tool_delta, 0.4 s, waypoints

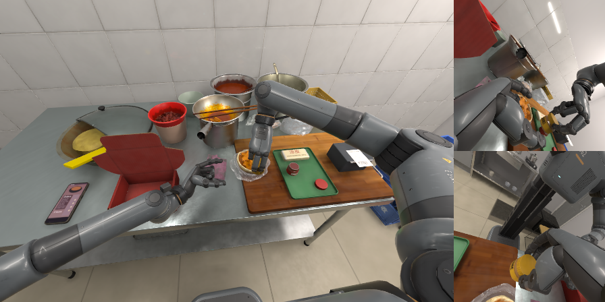R 116 461 389, -2 100 1, -30 0 -95, 39, tips 15 18 123, 26 73 125, 6 74 125, -14 42 56. L -24 475 355, 99 -1 13, 12 -11 -99, 52, tips 17 0 124, 28 -93 125, 6 -44 75, -13 -40 67. Base. Head -8 46. Camera 628, 0 72 69, 100 0 0

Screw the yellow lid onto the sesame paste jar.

R456529494499500405485t502521496i499489498m500488497r500500500 L491494514500500500501t500500500i501500500m500500500r500500499 B500500500
